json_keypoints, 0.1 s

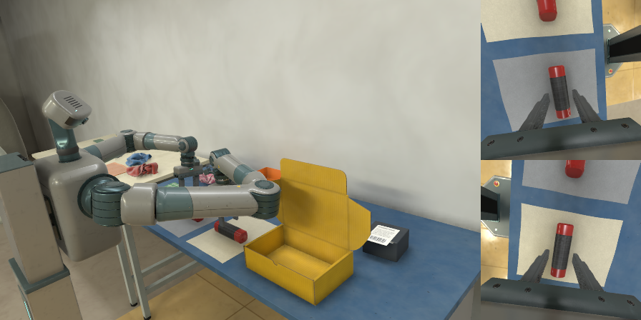R 536 -141 78, 0 0 -100, 100 1 0, 60. L 541 146 83, -14 -1 -99, -99 -1 14, 59. Base. Camera -249 -1208 751, 61 73 -31, 74 -66 -11
{"right": {"points": [536.1, -141.2, 197.8, 496.7, -141.4, 77.7, 576.2, -140.8, 77.9]}, "left": {"points": [558.4, 146.8, 202.0, 502.3, 145.7, 88.9, 580.0, 146.5, 77.6]}, "base": [0.0, 0.0, 0.000]}

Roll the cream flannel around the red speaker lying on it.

{"right": {"points": [522.3, -155.8, 203.8, 486.8, -156.0, 83.7, 558.3, -155.4, 83.9]}, "left": {"points": [530.7, 113.7, 203.8, 484.1, 113.0, 87.6, 555.3, 113.7, 81.0]}}
